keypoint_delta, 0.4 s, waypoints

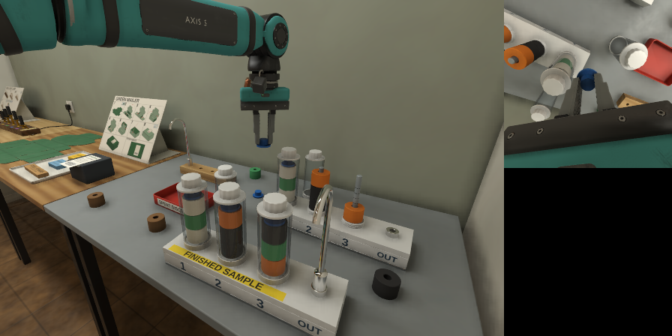R 28 162 602, 0 100 0, -100 0 -7, 21. Camera 396, 0 37 93, 100 1 0

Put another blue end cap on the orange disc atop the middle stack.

R625508468478499505523499494
